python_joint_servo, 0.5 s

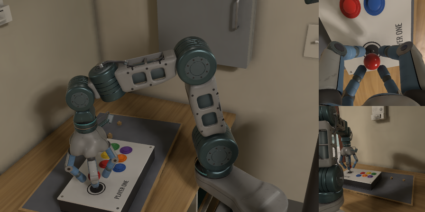R joints 25 -54 5 104 -2 70 -97, 508 102 119, 0 1 -100, -61 79 1, 42, tips 0 -31 157, 31 0 158, 0 31 158, -31 0 157. Torso joints 535. Base. Camera -5 758 821, 36 -78 -51, -92 -40 -4
arm.servo_j([0.430, -0.939, 0.093, 1.823, -0.027, 1.222, -1.693])
arm.gripper.move(0.042)
arm.move_thumb(0.000, -0.031, 0.157)
arm.move_index(0.031, 0.000, 0.158)
arm.move_middle(0.000, 0.031, 0.158)
arm.move_ring(-0.031, 0.000, 0.157)
torso.move(0.535)
base.move(0.000, 0.000, 0.000)

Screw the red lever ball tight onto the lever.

arm.servo_j([0.459, -0.984, 0.109, 1.803, -0.009, 1.229, -2.219])
arm.gripper.move(0.027)
arm.move_thumb(0.000, -0.024, 0.157)
arm.move_index(0.023, 0.000, 0.158)
arm.move_middle(0.000, 0.024, 0.158)
arm.move_ring(-0.024, 0.000, 0.157)
